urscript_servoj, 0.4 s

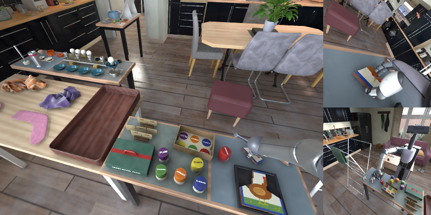R joints 106 17 17 76 76 36 -62, 603 -240 855, 1 0 -100, 74 -67 0, 41, tips 13 14 104, 20 67 106, 5 67 105, -8 34 54. Torso joints 836. Base. Camera 125 32 1510, 64 29 -71, 41 -91 0
servoj([1.8449, 0.2969, 0.2972, 1.3327, 1.3292, 0.6286, -1.0740])
rq_move(126)
set_thumb([0.013, 0.014, 0.104])
set_index([0.020, 0.067, 0.106])
set_middle([0.005, 0.067, 0.105])
set_ring([-0.008, 0.034, 0.054])
set_torso([0.836])
set_base([0.000, 0.000, 0.0000])

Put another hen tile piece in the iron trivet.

servoj([1.8869, 0.3112, 0.2926, 1.3725, 1.3259, 0.6242, -1.0907])
rq_move(176)
set_thumb([0.013, 0.028, 0.102])
set_index([0.020, 0.058, 0.105])
set_middle([0.005, 0.059, 0.103])
set_ring([-0.008, 0.034, 0.050])
